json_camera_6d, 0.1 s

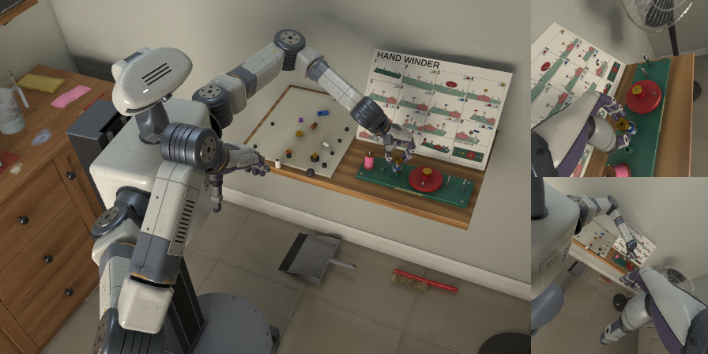R -61 19 1032, 8 71 70, 53 -63 57, 96, tips 15 -12 123, 21 106 124, 4 106 125, -13 107 122, -28 104 102. L 402 -57 1594, 9 71 70, -95 26 -14, 31, tips 15 -24 124, 24 -70 125, 6 -70 125, -10 -41 66, -22 -39 60. Base. Camera 1186, -9 -71 -70
{"right": {"position": [-0.061, 0.019, 1.032], "rotation": [-0.846, -0.321, 0.427, 0.527, -0.627, 0.574], "gripper": 0.096, "thumb": [0.015, -0.012, 0.123], "index": [0.021, 0.106, 0.124], "middle": [0.004, 0.106, 0.125], "ring": [-0.013, 0.107, 0.122], "little": [-0.028, 0.104, 0.102]}, "left": {"position": [0.402, -0.057, 1.594], "rotation": [0.282, 0.652, -0.704, -0.955, 0.260, -0.142], "gripper": 0.031, "thumb": [0.015, -0.024, 0.124], "index": [0.024, -0.070, 0.125], "middle": [0.006, -0.070, 0.125], "ring": [-0.010, -0.041, 0.066], "little": [-0.022, -0.039, 0.060]}, "base": [0.000, 0.000, 0.000]}

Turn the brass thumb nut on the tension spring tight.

{"right": {"position": [-0.061, 0.019, 1.032], "rotation": [-0.846, -0.321, 0.427, 0.527, -0.627, 0.573], "gripper": 0.096, "thumb": [0.015, -0.012, 0.123], "index": [0.021, 0.106, 0.124], "middle": [0.004, 0.106, 0.125], "ring": [-0.013, 0.107, 0.122], "little": [-0.028, 0.104, 0.102]}, "left": {"position": [0.404, -0.057, 1.594], "rotation": [0.722, 0.440, -0.534, -0.687, 0.551, -0.474], "gripper": 0.031, "thumb": [0.015, -0.024, 0.124], "index": [0.024, -0.070, 0.125], "middle": [0.006, -0.070, 0.125], "ring": [-0.010, -0.041, 0.066], "little": [-0.021, -0.039, 0.060]}, "base": [0.000, 0.000, 0.000]}
